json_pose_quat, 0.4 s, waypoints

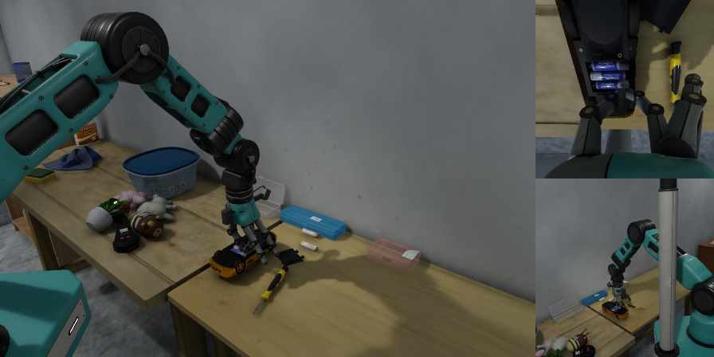R 411 374 816, 0 0 -100, 76 -65 0, 0, tips 0 -5 121, 19 77 116, 0 4 123, -19 74 117. Camera 452 -389 1318, 2 92 -40, 100 -4 -4
{"arm": {"position": [0.411, 0.374, 0.816], "rotation": [0.001, -0.907, -0.421, -0.003], "gripper": 0.000, "thumb": [0.000, -0.005, 0.121], "index": [0.019, 0.077, 0.116], "middle": [0.000, 0.004, 0.123], "ring": [-0.019, 0.074, 0.117]}}

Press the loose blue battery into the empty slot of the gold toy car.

{"arm": {"position": [0.407, 0.378, 0.805], "thumb": [0.000, 0.011, 0.112], "index": [0.019, 0.071, 0.119], "middle": [0.000, -0.023, 0.105], "ring": [-0.019, 0.070, 0.119]}}
